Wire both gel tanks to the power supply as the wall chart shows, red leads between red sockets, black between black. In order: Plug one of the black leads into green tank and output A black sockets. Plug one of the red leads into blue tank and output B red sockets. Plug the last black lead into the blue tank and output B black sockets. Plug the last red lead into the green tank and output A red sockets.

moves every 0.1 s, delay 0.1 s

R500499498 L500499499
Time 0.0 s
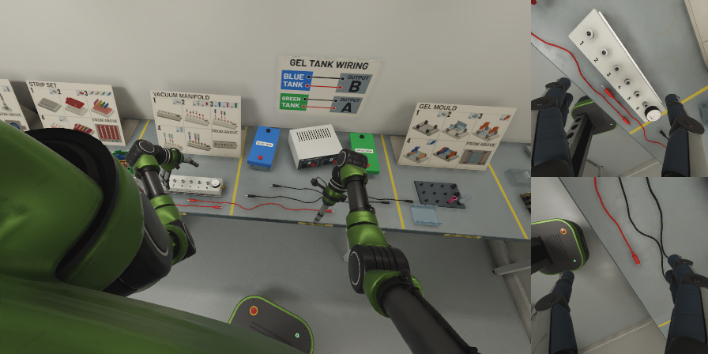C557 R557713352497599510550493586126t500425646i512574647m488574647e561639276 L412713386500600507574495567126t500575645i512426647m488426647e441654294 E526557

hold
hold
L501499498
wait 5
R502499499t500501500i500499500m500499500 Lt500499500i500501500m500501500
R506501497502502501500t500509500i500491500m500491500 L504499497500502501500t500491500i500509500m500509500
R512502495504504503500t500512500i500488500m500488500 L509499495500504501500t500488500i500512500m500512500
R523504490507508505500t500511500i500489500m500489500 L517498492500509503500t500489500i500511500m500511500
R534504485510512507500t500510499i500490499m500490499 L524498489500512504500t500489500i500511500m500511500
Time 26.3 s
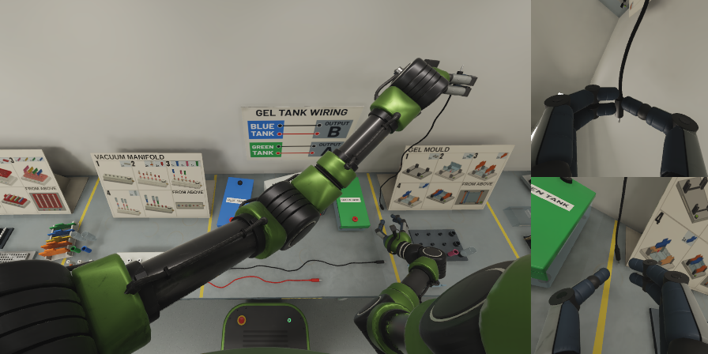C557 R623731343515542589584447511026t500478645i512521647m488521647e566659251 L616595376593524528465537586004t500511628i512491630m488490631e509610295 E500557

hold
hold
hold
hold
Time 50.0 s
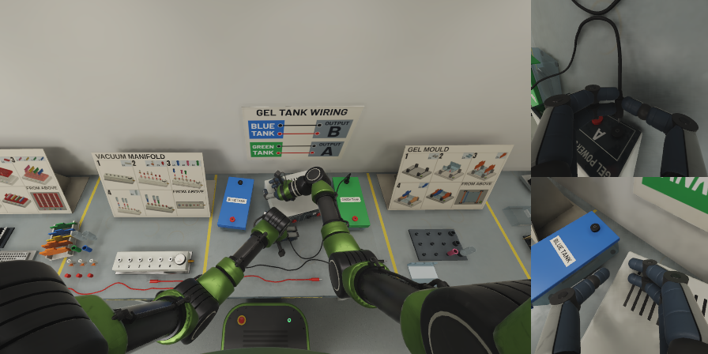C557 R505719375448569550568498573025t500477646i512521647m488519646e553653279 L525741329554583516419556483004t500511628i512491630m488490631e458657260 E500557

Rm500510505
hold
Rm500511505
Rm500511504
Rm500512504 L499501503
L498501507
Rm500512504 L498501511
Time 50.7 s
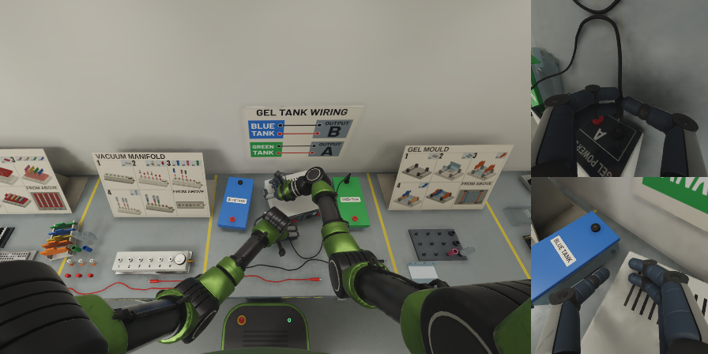C557 R504719375448569550568498573026t500477646i512521647m488520646e553653279 L525741330554583516419556483004t500511628i512491630m488490631e458657261 E500557

Rm500512504 L497500513
Rm500513504 L497500513
L497500510500500500500
L498500508
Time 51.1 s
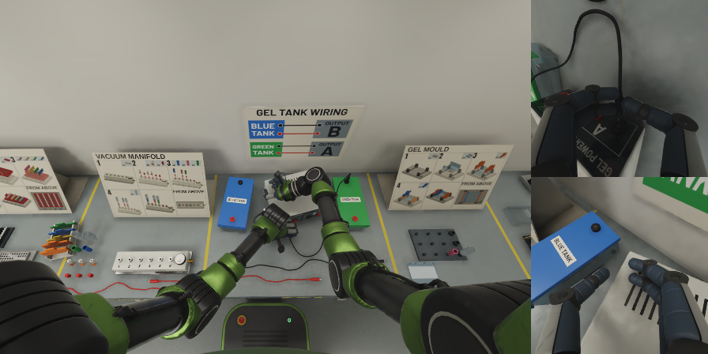C557 R504719375448569550568498573026t500477646i512521647m488520646e553653279 L524741334554583516419556483004t500511628i512491630m488490631e459657263 E500557

L498500506
Rm500514505 L498500505
hold
hold
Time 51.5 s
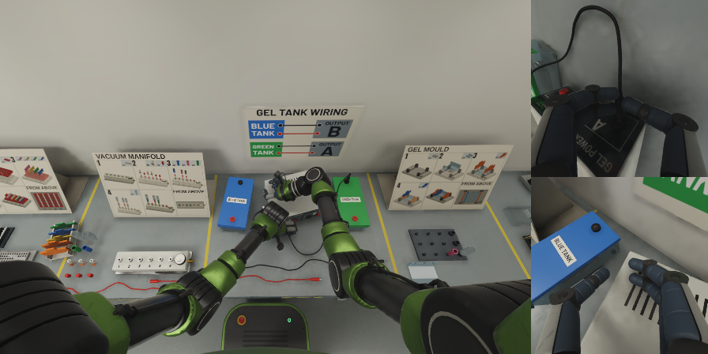C557 R504719375448569550568498573026t500477646i512521647m488520646e553653279 L524741335554582516419556483004t500511628i512491630m488490631e460657264 E500557

Rm500514504
hold
Rm500514504
L499501503t500489493i500509495m500511494
R500512496 L499501505t500483487i500515491m500516490
R501512495m500515505 L498500508t500480484i500517489m500518488
L497500511
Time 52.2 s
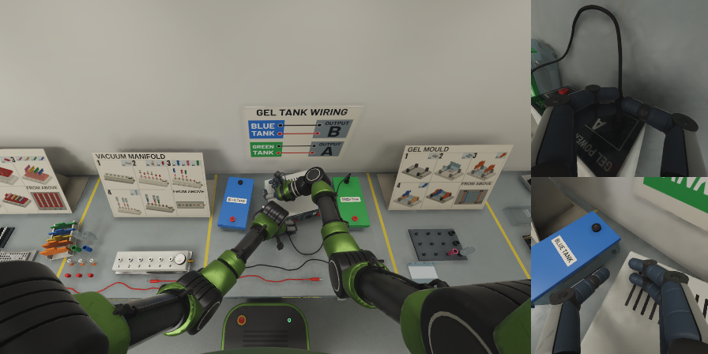C557 R504719375447568550568498574026t500477646i512521647m488521646e553654279 L524741336554583516419556483003t500510627i512491630m488490630e460656265 E500557

Rm500514504 L496499512t500482486i500516490
L496498512t500484489i500515491m500517490
L496498513i500515490m500517489
R501513497 L497498511
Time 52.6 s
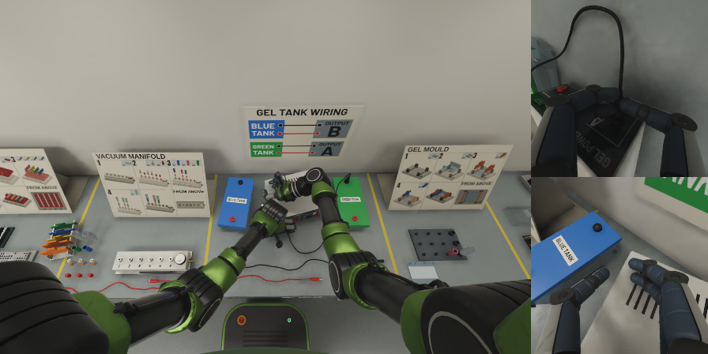C557 R504719375447568551568498574028t500477646i512521647m488524647e553654279 L523741338554583516419556483001t500509626i512491630m488490631e460656266 E500557

Rm500510503 L497498509t500483488i500516490m500518488
Rm500508503
hold
Rm500506503
Rm500506502
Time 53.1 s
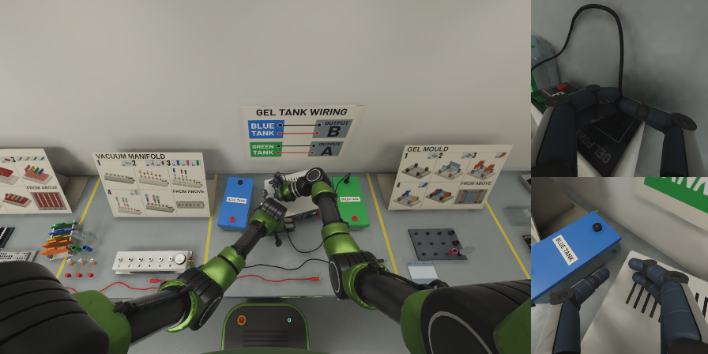C557 R504719375447568551568497574028t500477646i512521647m488525648e553654279 L522741338554583516419556483001t500508626i512491630m488489631e460656266 E500557

Rm500505502
Rm500504502
hold
Rm500503502
Rm500502502 L498499508
R499512498m500502501 L498499506
R499511499m500501501 L499500503
R499510499m500500501 L499500501
R498510499 L500500500
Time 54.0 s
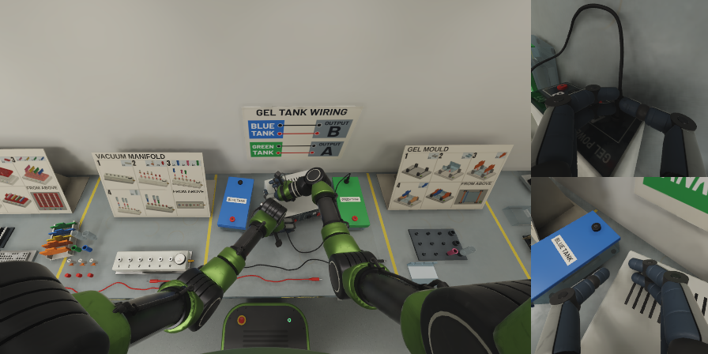C557 R505719375448569551568498574028t500477646i512521647m488524647e553654278 L522741338554583516419556483001t500508626i512491630m488489631e460656265 E500557

Rm500500502
R498509498
L499500500
Rm500501502
Rm500501502
Lt500483487i500517489m500519488
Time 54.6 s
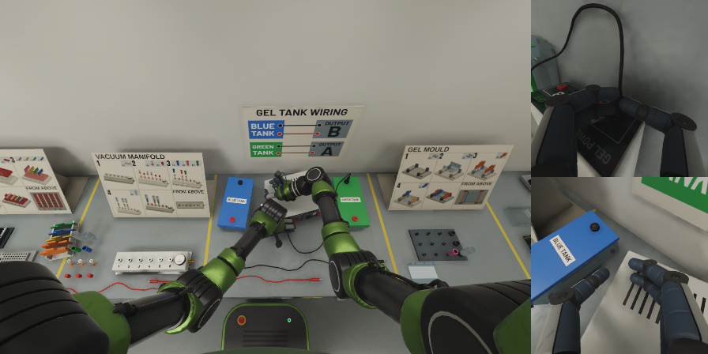C557 R505719375448569550568498573027t500477646i512521647m488522646e553653278 L522741337554583516419556483002t500509626i512491630m488489631e459656265 E500557

L499500501t500488491i500512492m500514491
Rm500500503 L499500502t500499498i500501497m500503496
Lt500509503i500493500m500494499
Lt500510504i500491501m500493500
R497508497m500500502 Lt500511504i500490502m500493500
R497506497 Lt500505502i500495501m500496500
R497502497 Lt500501500i500499500m500499500
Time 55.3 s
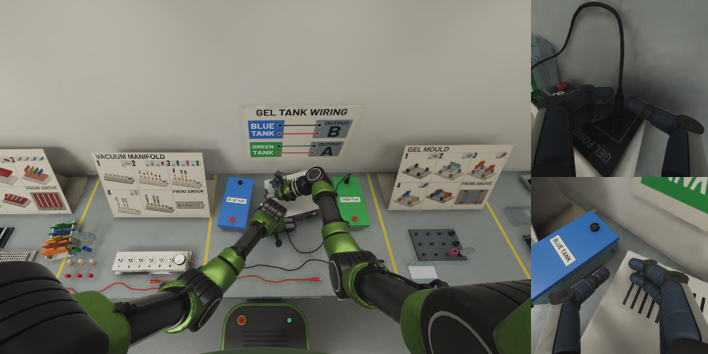C557 R505719375448569550568498573027t500477646i512521647m488522647e553653278 L522741337554583516419556483021t500520630i512482631m488482630e460656265 E500557

R497497497
R497492497m500500501 L496495498
R497487498 L493489495
R498483499m500499499 L487476489
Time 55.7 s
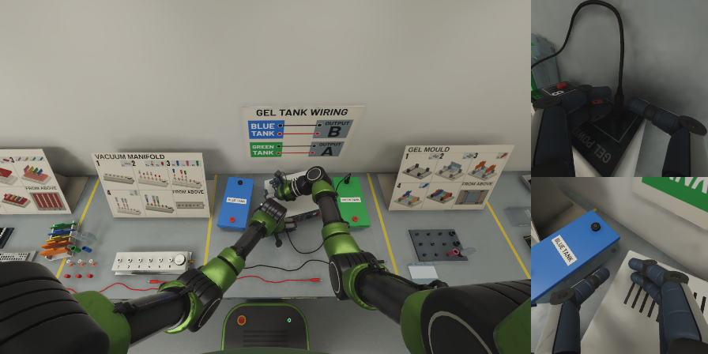C557 R504717373448570549568500573027t500477646i512521647m488522648e553654276 L522740337554583516419556483020t500519630i512482631m488482631e459656263 E500557

R499482498 L483464482
R499481498m500499499 L480451478
R499480499 L480444477499499499500
R499479500m500500499 L475445484498496498500
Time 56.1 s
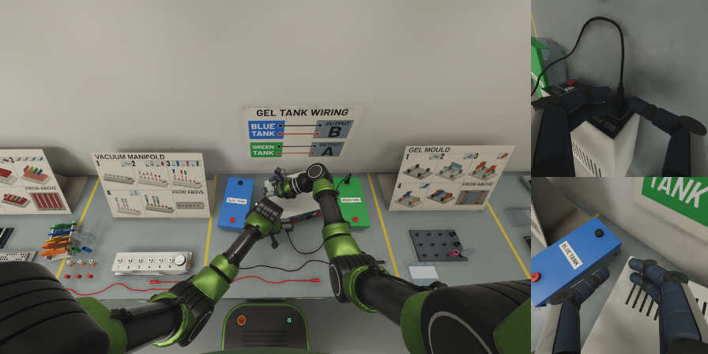C557 R504712373447570548568500573026t500477646i512521647m488521647e553654274 L517728332554583516419556483020t500519630i512482631m488482631e452659253 E500557

R500478500 L468451494496492496500
R500477500 L456463508494488494500
R500477499 L446473518493484492500
R500476499 L437481521492481490500
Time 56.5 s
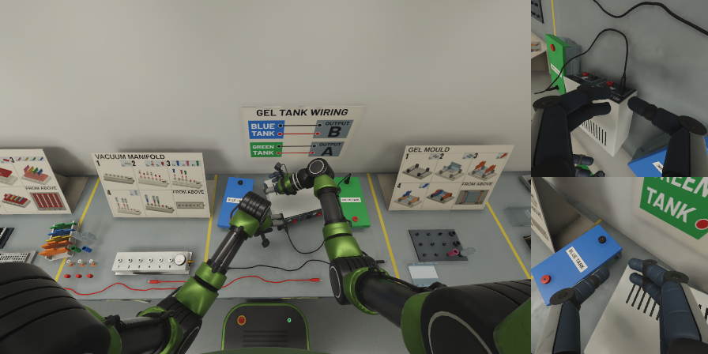C557 R504705373447570548568500573026t500477646i512521647m488521647e553655274 L506713331556581518424559473020t500519630i512482631m488482631e448659248 E500557

R499477498 L433485519493480490500
R499477498 L430487514494480490500
R499478497 L429489508494480490500
R499483494500499499500 L428491502495481490500
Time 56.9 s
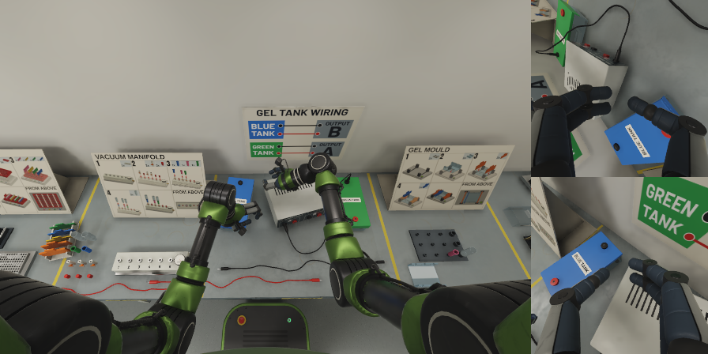C557 R504697373447570548568500573026t500477646i512521647m488521647e553655273 L484708337561576524439564453020t500519630i512482631m488482631e446659246 E500557

R499488490499498498500 L428493496496481491500
R498496486499497496500 L428496489497481492500
R497500482499496496500 L429499482497481493500
R496505479498496495500 L432502476498481493500
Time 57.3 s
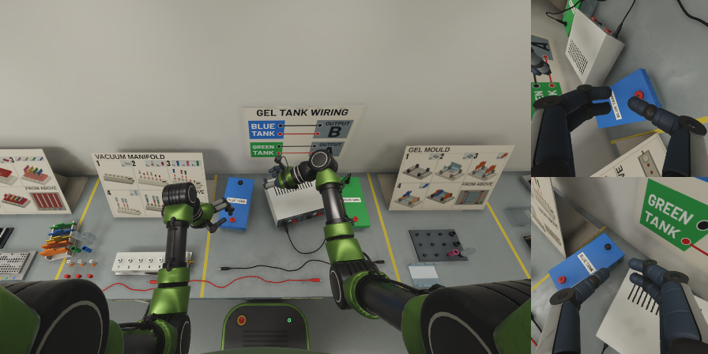C557 R504694370448572547566499575026t500477646i512521647m488521647e553655271 L461706336563570534458567439020t500519630i512482631m488482631e446659241 E500557

R497506477498495495500 L434505470498481494500
R497507477498496495500 L437508465499481495500
R497506478498495495500 L439510461499481496500
R497506477498496495500 L441512458499481497500
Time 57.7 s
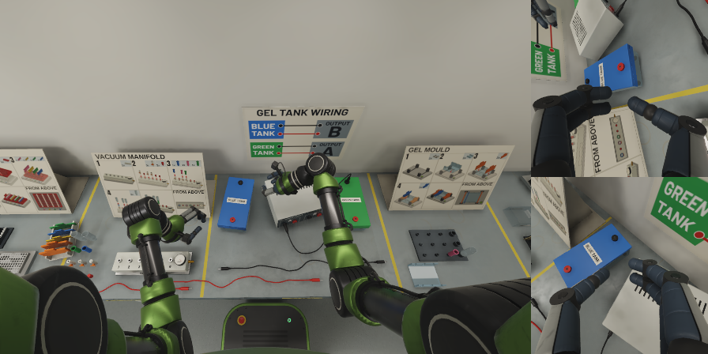C557 R503696363450575543562497578026t500477646i512521647m488521647e553657267 L439707327559566546478568430020t500519630i512482631m488482631e450659236 E500557

R497506477498495495500 L443513456498480498500
R497506477498496495500 L443513455498479499500
R497507478498495495500 L444513455498478500500
R497506478498495494500 L443511455499478501500
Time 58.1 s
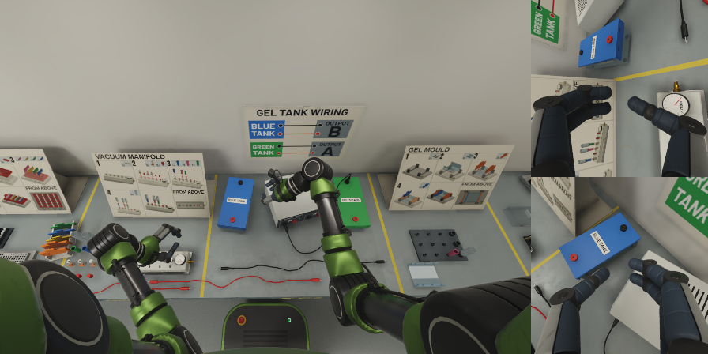C557 R502698356452579539558495581026t500477646i512521647m488521647e553657263 L420711313550565558496568427020t500519630i512482631m488482631e456659235 E500557

R497506478498495494500 L442509456499477501500
R497506477499496494500 L441506457500477502500
R497506477499496495500 L440503458500477502500
R497506477498496495500 L442500459501478502500
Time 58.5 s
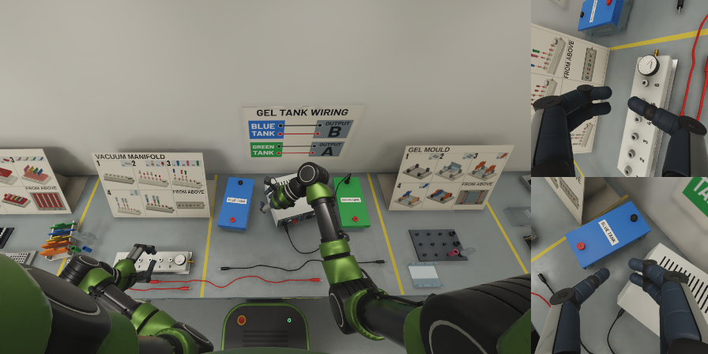C557 R501700349456583535553493584026t500477646i512521647m488521647e553658259 L400714300533565568515568428020t500519630i512482631m488482631e457659239 E500557

R497505479498496495500 L445497460501479502500
R498505482498496496500 L455496467500483502500
R499503487499497497500 L467496475500488502500
R500501492 L481497485500493501500
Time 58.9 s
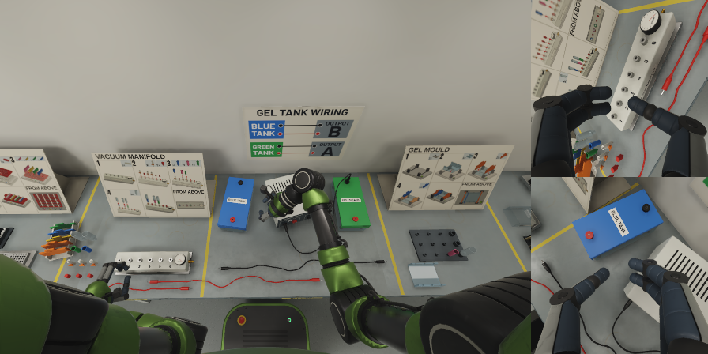C557 R500702343459586531549492587026t500477646i512521647m488521647e553659257 L383713288516565575529569434020t500519630i512482631m488482631e453659242 E500557

hold
hold
hold
hold
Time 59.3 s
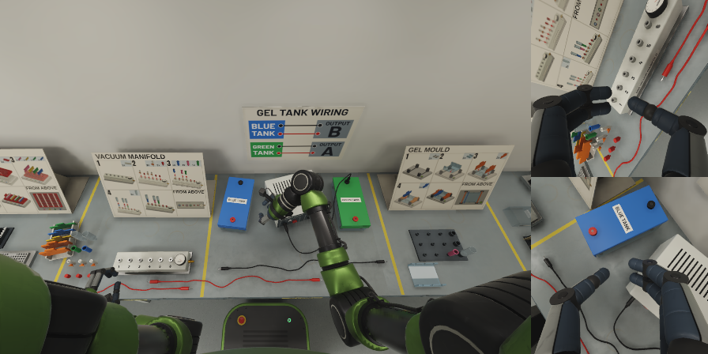C557 R500703341459586531548492587026t500477646i512521647m488521647e553659256 L379713285512565575532569435020t500519630i512482631m488482631e452659243 E500557

hold
hold
R502500499 L501500498
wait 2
R501500499
L501499499
hold
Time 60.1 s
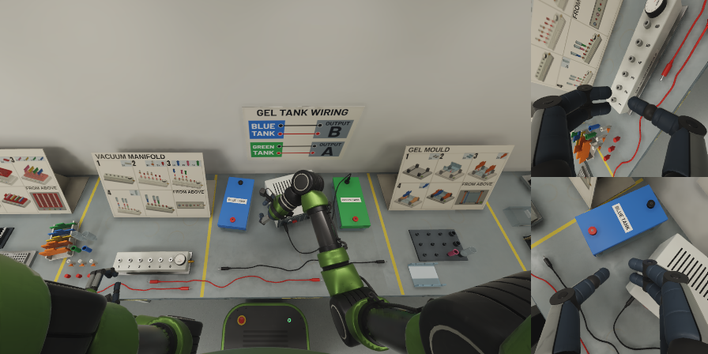C557 R500703342459586531548492587026t500477646i512521647m488521647e553659256 L379713285512565575532569435020t500519630i512482631m488482631e452659243 E500557

hold
Lt500501502i500499502m500498502
Lt500512511i500488510m500488510
Lt500533517i500468517m500468517
Lt500546514i500452514m500453514
Lt500540506i500457506m500457506
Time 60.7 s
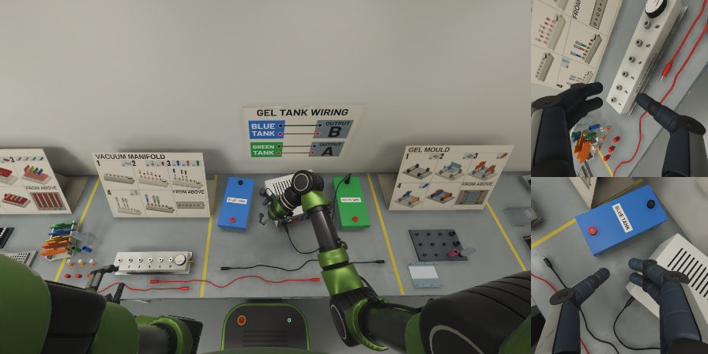C557 R500703342459586531548492587026t500477646i512521647m488521647e553659256 L379713285512565575532569435078t500548647i512453648m488453648e452659243 E500557

hold
Lt500512498i500489498m500488498
hold
Lt500503499
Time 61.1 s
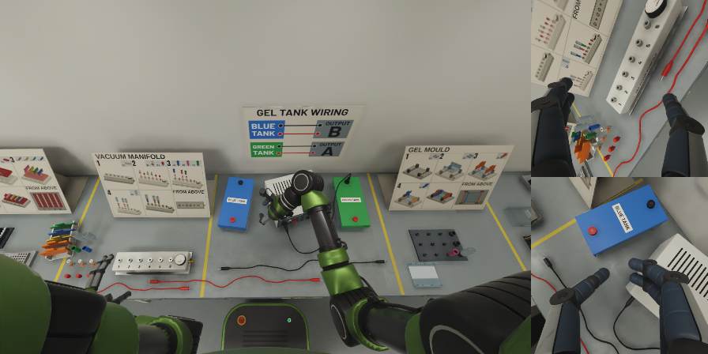C557 R500703342459586531548492587026t500477646i512521647m488521647e553659256 L379713285512565575532569435126t500574646i512427647m488426647e452659243 E500557

Rt500498501i500502501m500502501
Rt500487503i500514503m500513503
Rt500468504i500531504m500532504
Rt500456500i500541501m500540501
Rt500464497i500537497m500537497
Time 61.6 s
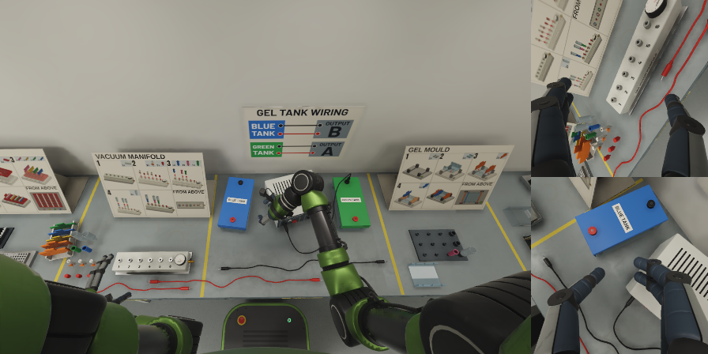C557 R500703342459586531548492587082t500449650i512548652m488548651e553659256 L379713285512565575532569435126t500575645i512427647m488426647e452659243 E500557

Rt500476495i500526495m500526495
Rm500514497
hold
hold
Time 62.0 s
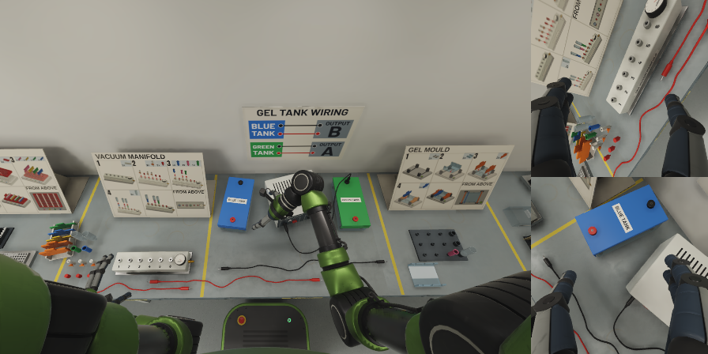C557 R500703342459586531548492587126t500426646i512573647m488573647e553659256 L379713285512565575532569435126t500575645i512427647m488426647e452659243 E500557

R501498499t500508500i500493500m500492500 L501498499t500492500i500507500m500507500
R501497499t500512500i500488500m500488500 L501497499t500488500i500511500m500512500
Rt500512500i500489500m500489500 L501496499t500488500i500510500
Rt500511499i500490499m500490499 Lt500489500i500510499m500510499
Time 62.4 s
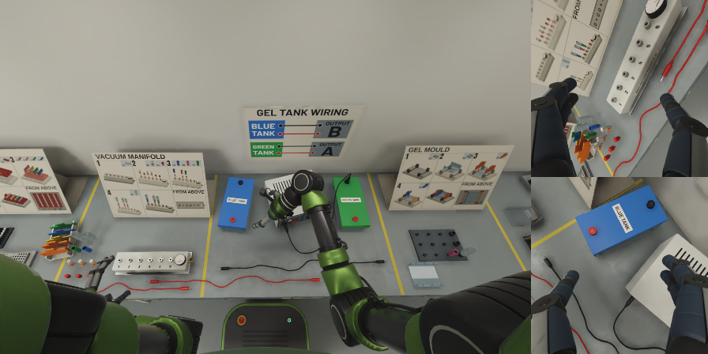C557 R500702342459586531548492587109t500436646i512563647m488563647e553659256 L380712285512565575532569435110t500564646i512437647m488437647e452659243 E500557

Rt500511500i500489500m500490500 Lt500489500i500510499m500510499
Rt500512500i500489500m500489500 Lt500489500i500510500m500511500
Rt500512500i500488500m500489500 Lt500489500i500511500m500512500
Rt500512496i500489497m500489498 Lt500489500i500512500m500512500
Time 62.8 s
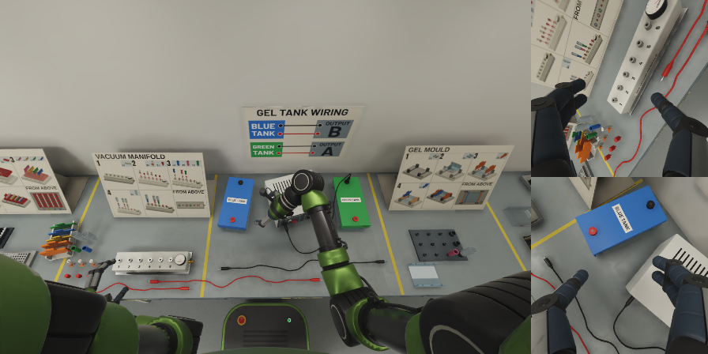C557 R500702342459586531548492587083t500450646i512550647m488550647e553659256 L380712285512565575532569435085t500551646i512449647m488449647e452659243 E500557

Rt500512491i500489493m500489494 Lt500489500i500511500m500512500
Rt500513485i500487487m500488488 Lt500489500i500511500m500512500
Rt500511488i500488487m500488486 Lt500488500i500512500m500512500 B500494500
Rt500511492i500489490m500489489 Lt500488500i500512500m500512500 B501480501
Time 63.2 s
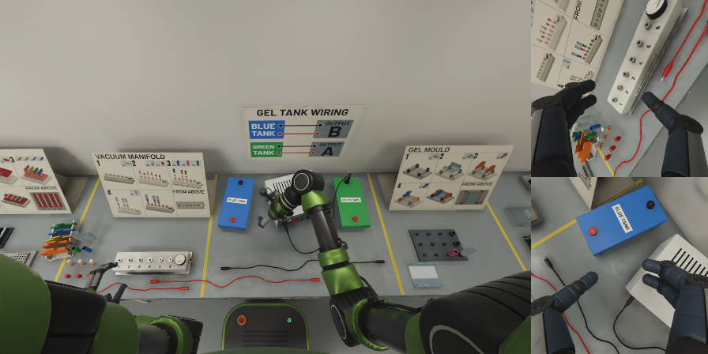C557 R501702342460586531548492587050t500466632i512533635m488534636e554659256 L380712285512565575532569435058t500537646i512462647m488464647e453659243 E500557

Rt500510497i500490496m500490495 L502499499t500488500i500512500m500512500 B502464503
Rt500506499i500491499m500490499 Lt500489500i500512500m500512500 B502453503
Rt500505500i500495500m500495500 Lt500493498i500505499m500505499 B502451503
Rt500505500i500495500m500495500 Lt500498500i500502500m500501500 B502456502
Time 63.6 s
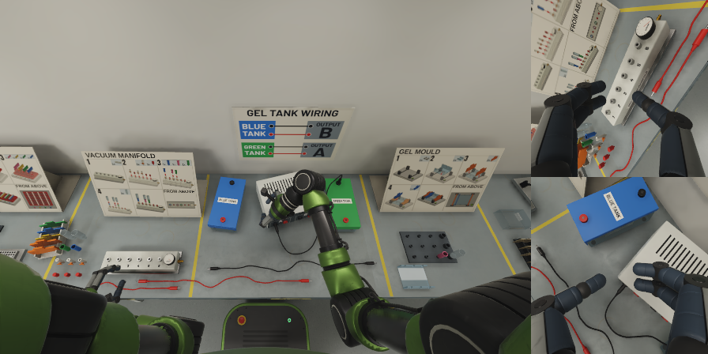C557 R502702342459586531548492587031t500475630i512523631m488523631e554659256 L381712285512565575531569435032t500524646i512475647m488476647e454659243 E500557

R498499498t500504499i500497499m500497499 Lt500495499i500504499m500503499 B502470502
Rt500503500i500497500m500496500 Lt500484494i500513496m500513496 B501487501
Rt500508496i500494497m500494497 Lt500496499i500504499m500504499
Rt500514492i500489495m500489495 Lt500488495i500510497m500510497
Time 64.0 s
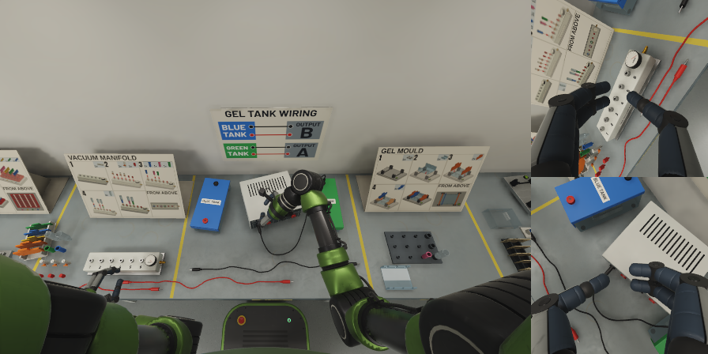C557 R498702341459586530548492587021t500481629i512519630m488519630e549659256 L377711285512565575531569435014t500514642i512483644m488484644e448659243 E500557

Rt500499500i500500501m500500501 Lt500508503i500496502m500495502
Rt500494503i500503502m500503502 Lt500508503
Rt500492505
hold
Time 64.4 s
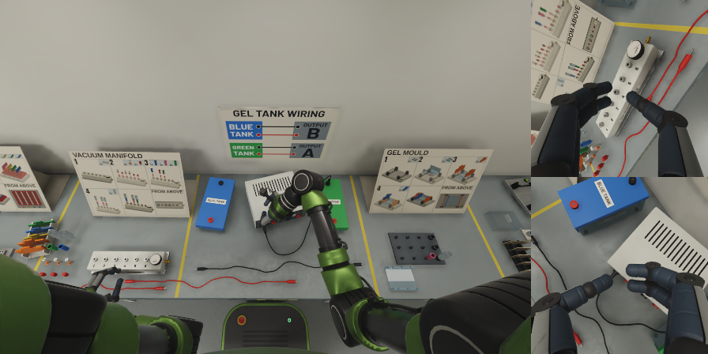C557 R501702341460586531548492587020t500481629i512518630m488518630e554659256 L380712285512565575532569435024t500521645i512480646m488480646e454659243 E500557

hold
hold
hold
hold
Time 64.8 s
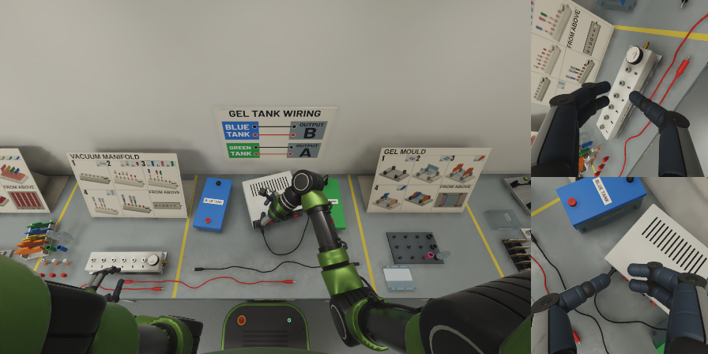C557 R500702341459586531548492587021t500480629i512518630m488519630e553659256 L379712285512565575532569435026t500522645i512479646m488479646e452659243 E500557

hold
hold
R504503493500499499500 L500501496501499499500
R506508487499498496500 L495505493502499497500
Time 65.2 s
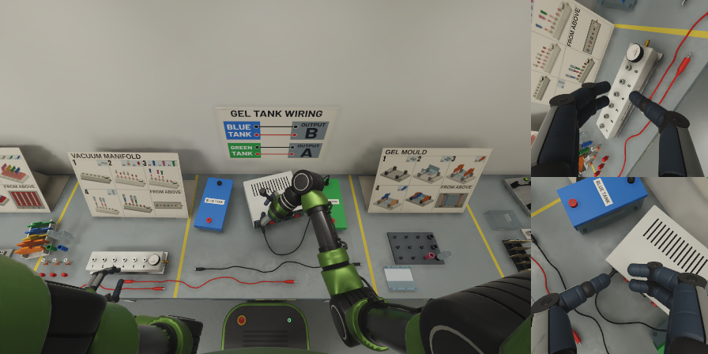C557 R500702341460586531548492587021t500480629i512518630m488519630e553659256 L379712285512565575532569435026t500522645i512479646m488479646e452659243 E500557

R509517475499496493500 L488511486504498494500
R512523465498494490500 L482517481505497491500
R515529456498492487500 L477521475507495489500
R517532452497491486500 L475523472508495488500
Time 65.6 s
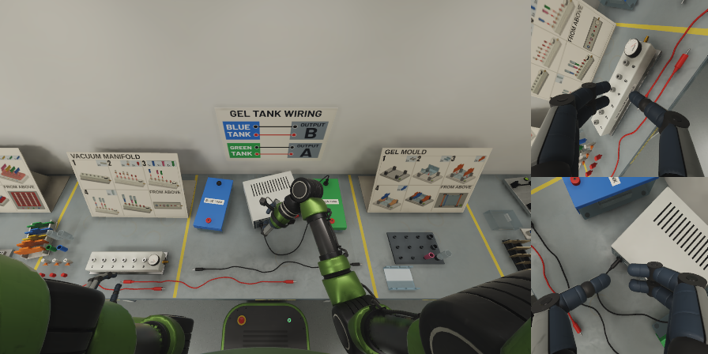C557 R505710330468591526541488591021t500480629i512518630m488519630e555659250 L374718279516558580542570441026t500522645i512479646m488479646e445660244 E500557

R518533450497491485500 L475523471509494489500
R519533450497490485500 L476522471508494489500
R520532449497489485500 L478519472507493489500
R520532449496488486500 L480516472505493488500
